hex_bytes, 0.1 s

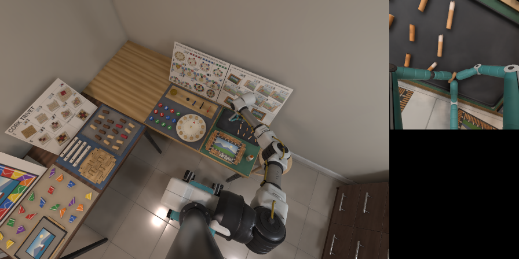R 307 1194 537, 0 100 0, -83 0 56, 10, tips 0 -11 168, 9 6 168, -10 6 167. Camera 1179, 0 93 36, 100 0 0

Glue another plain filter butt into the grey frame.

800800800800800800FD18008008007EF7F78018117F4801
